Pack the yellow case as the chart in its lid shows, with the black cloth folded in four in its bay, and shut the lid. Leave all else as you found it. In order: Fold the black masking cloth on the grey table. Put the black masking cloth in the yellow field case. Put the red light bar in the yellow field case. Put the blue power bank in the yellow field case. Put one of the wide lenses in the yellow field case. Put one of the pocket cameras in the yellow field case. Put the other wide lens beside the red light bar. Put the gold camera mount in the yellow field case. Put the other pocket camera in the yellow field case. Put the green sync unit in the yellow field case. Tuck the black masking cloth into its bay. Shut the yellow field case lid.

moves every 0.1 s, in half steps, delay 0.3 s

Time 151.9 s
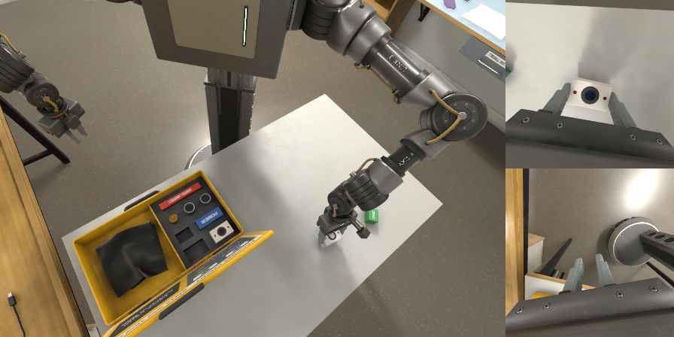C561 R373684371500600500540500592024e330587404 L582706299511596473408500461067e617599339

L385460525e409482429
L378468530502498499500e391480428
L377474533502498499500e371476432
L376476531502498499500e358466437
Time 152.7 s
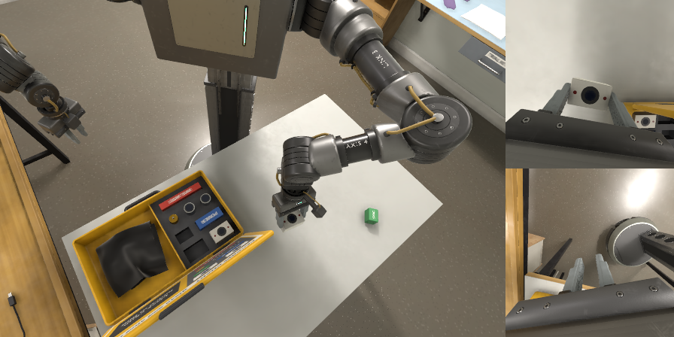C561 R373684371500600500540500592024e330587404 L541683306513596474409501459067e582585317

L378504491500490500500e372494503
L380512475500490500500e387514509
L386516458499490503500e404526513
L391516445499490503500e411524519
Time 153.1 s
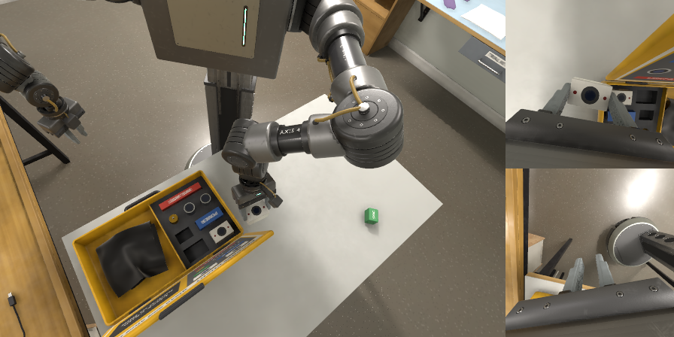C561 R373684371500600500540500592024e330587404 L514681310515596474411502455067e549578312

Re500500500 L395520437499488503500e409534522
L405522435496490502500e413548529
L428540441496492502500e424556531
L457560453497494503500
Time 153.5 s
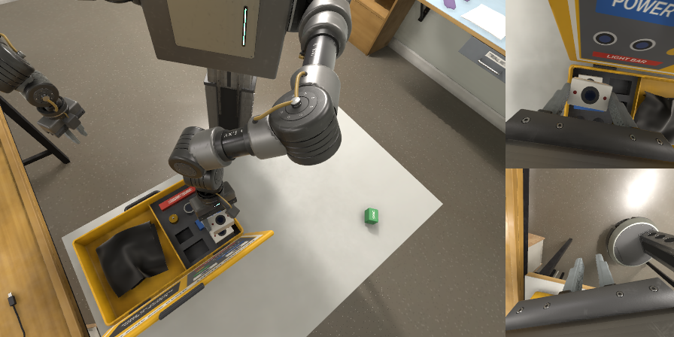C561 R373684371500600500540500592024e330587405 L488684302517596476415502447067e526582315

L485560467
L505550481498500501500e497554510
L511530491
hold
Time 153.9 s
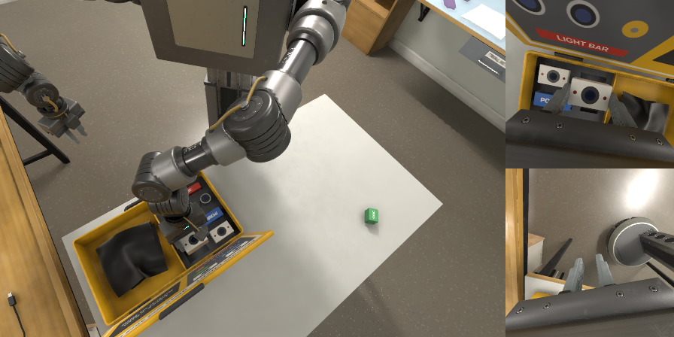C561 R373685372500600500540500592024e330587404 L472693289517596477419501441067e509594322

L502500499
hold
hold
hold
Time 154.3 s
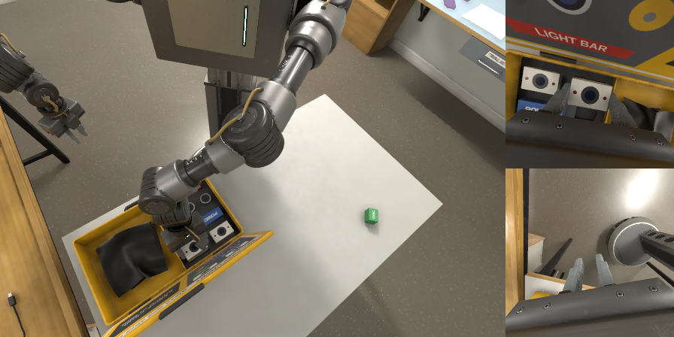C561 R373684371500600500540500592024e330586404 L473700287517596476419500441067e508601323

hold
L503504501
L503508501
L503510501
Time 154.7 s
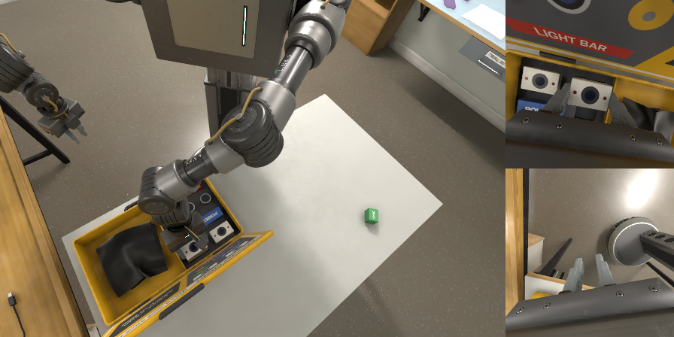C561 R373684371500600500540500592024e330586404 L472700287517596476419500441067e508601323

L502510499
L500512500
L501510502
L501510502e501516502
